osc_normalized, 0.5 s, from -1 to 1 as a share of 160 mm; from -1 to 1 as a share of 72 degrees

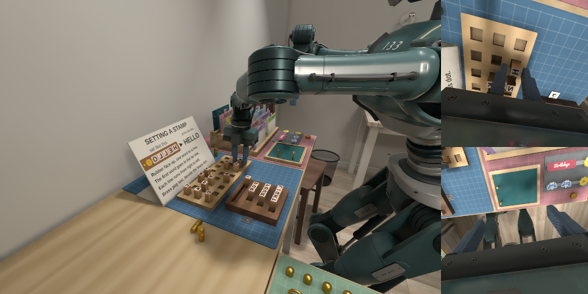R 331 -118 231, 0 0 -100, 0 -100 0, 110. L 476 75 41, 0 0 -100, -100 10 0, 26. Base. Camera 281 717 387, 35 -84 -40, -92 -38 -1

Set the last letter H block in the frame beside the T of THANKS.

[0.000, 0.000, 0.000, 0.000, 0.000, 0.000, -1.00, 0.001, 0.000, -0.007, 0.000, 0.000, 0.000, 1.00, 0.000, 0.000, 0.000]
